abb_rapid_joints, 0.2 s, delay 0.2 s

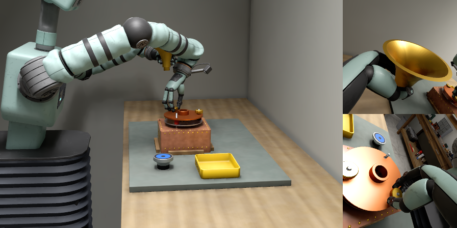R joints 127 27 -114 69 -91 133 -40, 495 -75 979, 0 1 -100, -74 -68 -1, 17, tips 16 25 104, 21 54 105, 5 56 104. L joints 17 74 14 106 140 -57 51, 499 303 1078, 0 -95 -31, -100 0 0, 28, tips 13 -18 104, 20 -59 105, 5 -60 105. Torso joints 187. Base. Camera 349 -1661 1363, 8 97 -25, 100 -9 -1
T_ROB_R: MoveAbsJ [127.0,27.4,-114.4,69.0,-91.4,133.0,-40.2], vmax, fine, tool0;
T_ROB_R: g_MoveTo 17.4;
T_ROB_R: Set_thumb [15.6,24.9,103.8];
T_ROB_R: Set_index [20.8,53.8,105.0];
T_ROB_R: Set_middle [5.3,56.0,103.9];
T_ROB_L: MoveAbsJ [16.9,74.0,14.0,106.3,139.6,-57.4,51.1], vmax, fine, tool0;
T_ROB_L: g_MoveTo 28.2;
T_ROB_L: Set_thumb [12.8,-18.4,104.2];
T_ROB_L: Set_index [19.7,-58.7,105.3];
T_ROB_L: Set_middle [5.1,-59.6,105.0];
Set_torso [186.6];
Set_base [0.0,0.0,0.0];

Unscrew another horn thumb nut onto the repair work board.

T_ROB_R: MoveAbsJ [134.8,30.9,-114.3,91.9,-104.8,114.2,-62.5], vmax, fine, tool0;
T_ROB_R: g_MoveTo 2.7;
T_ROB_R: Set_thumb [11.6,41.8,97.8];
T_ROB_R: Set_index [18.1,43.8,102.1];
T_ROB_R: Set_middle [5.4,52.0,102.9];
T_ROB_L: MoveAbsJ [16.7,74.2,14.2,106.6,139.5,-57.2,51.3], vmax, fine, tool0;
T_ROB_L: g_MoveTo 13.6;
T_ROB_L: Set_thumb [14.6,-31.5,101.1];
T_ROB_L: Set_index [19.1,-51.6,104.0];
T_ROB_L: Set_middle [4.7,-54.0,103.3];
Set_base [-0.1,0.1,0.0];
